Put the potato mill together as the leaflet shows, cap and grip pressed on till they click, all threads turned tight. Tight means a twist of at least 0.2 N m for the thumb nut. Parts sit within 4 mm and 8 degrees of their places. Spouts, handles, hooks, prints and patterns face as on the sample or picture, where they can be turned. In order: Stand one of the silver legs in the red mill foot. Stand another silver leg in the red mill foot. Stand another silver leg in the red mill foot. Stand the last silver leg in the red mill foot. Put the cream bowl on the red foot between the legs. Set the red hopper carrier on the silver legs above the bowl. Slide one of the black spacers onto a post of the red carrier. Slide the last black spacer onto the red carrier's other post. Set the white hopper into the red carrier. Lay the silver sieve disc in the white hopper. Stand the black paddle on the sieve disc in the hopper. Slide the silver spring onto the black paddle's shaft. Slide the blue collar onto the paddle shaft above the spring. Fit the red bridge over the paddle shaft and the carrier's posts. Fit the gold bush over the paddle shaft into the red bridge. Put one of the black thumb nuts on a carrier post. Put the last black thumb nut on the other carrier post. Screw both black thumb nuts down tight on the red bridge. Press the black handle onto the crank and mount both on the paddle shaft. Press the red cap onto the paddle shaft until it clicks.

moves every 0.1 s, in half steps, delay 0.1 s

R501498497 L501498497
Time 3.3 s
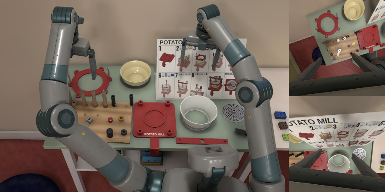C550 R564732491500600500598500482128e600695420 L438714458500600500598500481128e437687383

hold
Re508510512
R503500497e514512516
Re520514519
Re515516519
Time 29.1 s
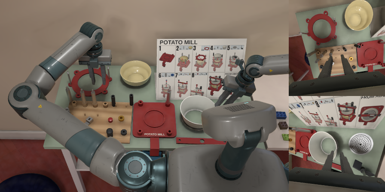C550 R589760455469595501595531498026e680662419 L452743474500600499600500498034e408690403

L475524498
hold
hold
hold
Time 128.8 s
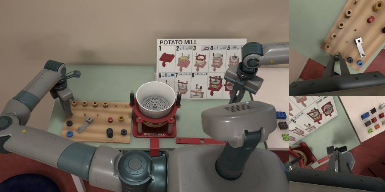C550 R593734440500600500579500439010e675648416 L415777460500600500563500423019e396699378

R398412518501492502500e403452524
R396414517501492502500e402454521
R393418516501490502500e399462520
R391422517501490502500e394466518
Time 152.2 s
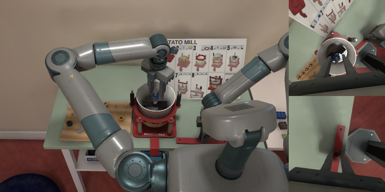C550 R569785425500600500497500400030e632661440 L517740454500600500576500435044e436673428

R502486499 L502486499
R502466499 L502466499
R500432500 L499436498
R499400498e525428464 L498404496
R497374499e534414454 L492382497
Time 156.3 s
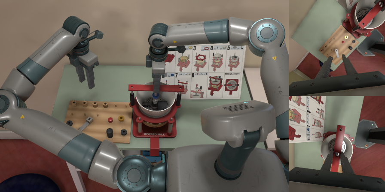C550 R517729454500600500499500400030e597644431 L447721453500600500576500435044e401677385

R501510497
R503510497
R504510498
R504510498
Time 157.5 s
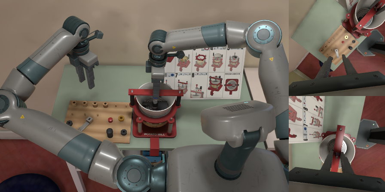C550 R517736454500600500499500400030e596646432 L447721453500600500576500435044e401677385

hold
hold
hold
hold
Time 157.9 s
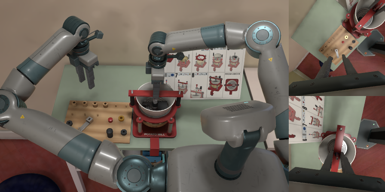C550 R517738454500600500499500400030e596647432 L447721453500600500576500435044e401677385

hold
hold
R503496497
hold
hold
R504498498500500500510
R504498498500500500508
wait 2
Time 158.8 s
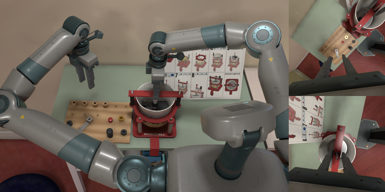C550 R517738454500600500499500400040e596647432 L447721453500600500576500435044e401677385

R501488497 L508506498502500499500
R501466497 L516520497504500498500
R505434498 L531544497506500495500
R509404496 L547568496509500491500e491524489
R520382495 L559588495513500490497e489528485
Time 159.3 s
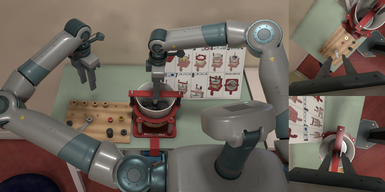C550 R517733455500600500499500400038e597645431 L449724453501600502576500435044e401678385

R531370497 L566600496516500486500
R551370496e543444469 L571606496518500483500
R572382493e559446471 L572608498520500482500
R594402494e581452474 L571610496520500482500
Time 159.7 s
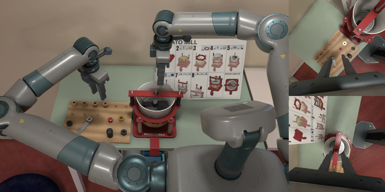C550 R521713454500600500499500400038e602636427 L459740453508599510576500435041e399683382

R615428491e601464480 L571610496520500482500
R631458493e616476484 L566608496518502483500
R637486492 L563606498518502485500
R639510491 L554596497513500490500
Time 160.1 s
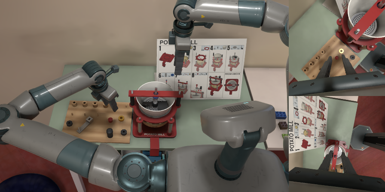C550 R538700453500600500499500400038e619629422 L470759452517596520576500435041e397690380

R637528492 L540578497507500492500
R635544493e620522489 L525554497505500496500
R631556493e615528487 L512528497
R626564491e611534487
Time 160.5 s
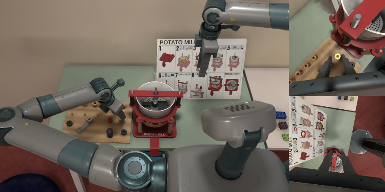C550 R561703453499600500499500400038e641630420 L477774452522594525576500435041e398695382

R617570491e602540488
R600570494
R577564495
R548546495
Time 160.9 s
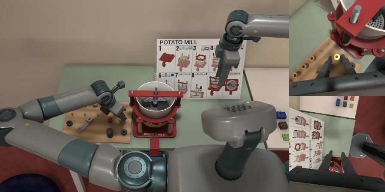C550 R581715452500600500499500400038e659636417 L478775452522594526576500435041e398695382

R526526495
L501498497
R504500498
hold
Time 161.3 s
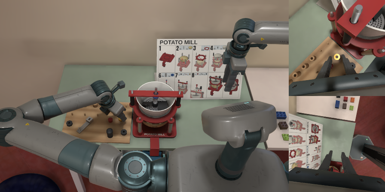C550 R587721451500600500499500400038e664639417 L478775452522594526576500435041e398695382

R502498499
L502500499
L505508502
L508520507
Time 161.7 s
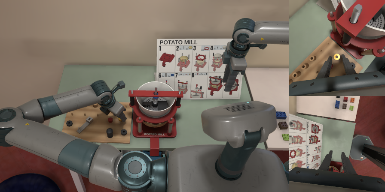C550 R587721451500600500499500400038e664639417 L478775452522594526576500435041e398696382

L510526508
L510526507
L506516504
hold
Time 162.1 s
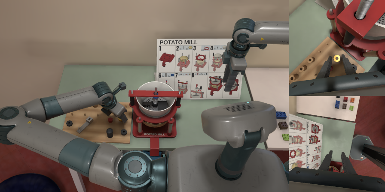C550 R587721451500600500499500400038e664639417 L479779453522594526576500435041e399697385

hold
L502498499500500500475
hold
hold
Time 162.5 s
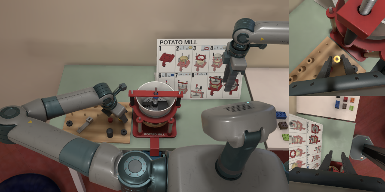C550 R587721451500600500499500400038e664639417 L479780454522594526576500435026e399697385

hold
hold
hold
L501476497
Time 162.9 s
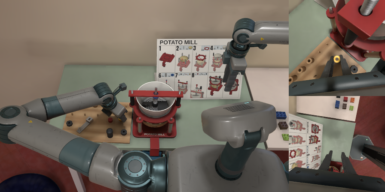C550 R587721451500600500499500400038e664639417 L479780454522594526576500435025e399697386

L501450497
L504414498e496470491
L505388498e499460494
L508368498
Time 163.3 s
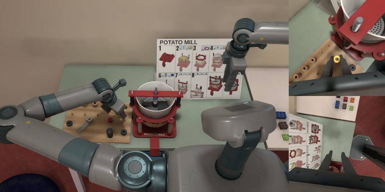C550 R587721451500600500499500400038e664639417 L479772454522594526576500435025e399695384

L510360498
L513358499
L516358497
L521358497
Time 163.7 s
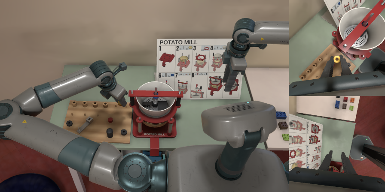C550 R587721451500600500499500400038e664639417 L481749454522594526576500435025e399688384

L528358498e521440528
L537360499e527434534
L548364500e535428543
L564376501e544426553
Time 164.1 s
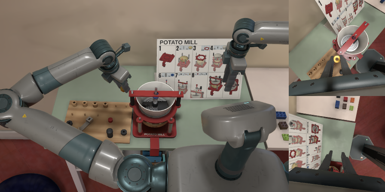C550 R587721451500600500499500400038e664639417 L485726454522594526576500435025e402679387

L582394502e554424561
L602432502e563432570
L615476502e568446577
L616524504e567466579
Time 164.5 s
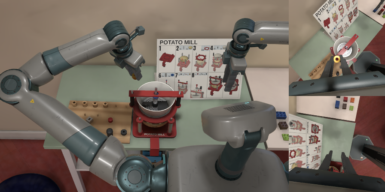C550 R587721451500600500499500400038e664639417 L499710455522594526576500435025e410666396

L607556504
L582568502
L555562499
L530542497
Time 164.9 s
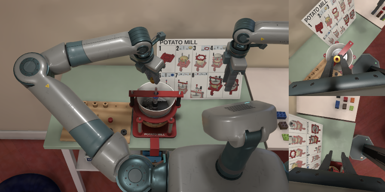C550 R587721451500600500499500400038e664639417 L515718456522594526576500435025e420662409

hold
hold
hold
hold
L501500497
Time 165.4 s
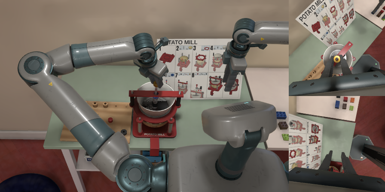C550 R587721451500600500499500400038e664639417 L518722455522594526576500435025e422663412

L501502497
L503506497
L504510498
L504512498
L501512497
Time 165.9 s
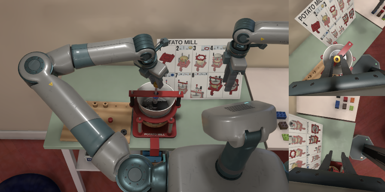C550 R587721451500600500499500400038e664639417 L518724455522594526576500435025e422664412

L501512497
L501512497
L501512497
L501510497
